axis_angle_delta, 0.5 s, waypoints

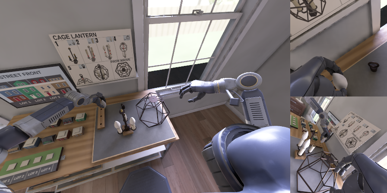R 382 -333 314, 22 27 -94, 60 72 35, 36, tips 15 21 124, 23 72 125, 6 72 125, -10 40 66, -21 39 59. L 617 153 142, -3 -20 -98, -99 13 1, 28, tips 15 -27 124, 24 -70 126, 6 -70 125, -10 -41 58, -21 -40 53. Base. Camera 109 -22 706, 65 -19 -74, -28 -96 0

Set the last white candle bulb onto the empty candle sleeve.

right position: 0.0 0.0 0.0; gripper: 3.5; thumb: 0.0 0.0 0.0; index: 0.0 0.0 0.0; middle: 0.0 0.0 0.0; ring: 0.0 0.0 0.0; little: 0.0 0.0 -0.1
left position: -10.0 -10.2 6.6; rotation: 0.01 0.05 -1.00 19.0; gripper: 1.4; thumb: 0.1 -1.2 -0.3; index: -0.1 0.8 -0.1; middle: 0.0 0.6 -0.2; ring: -0.1 -0.3 -0.2; little: 0.0 -0.1 -0.2
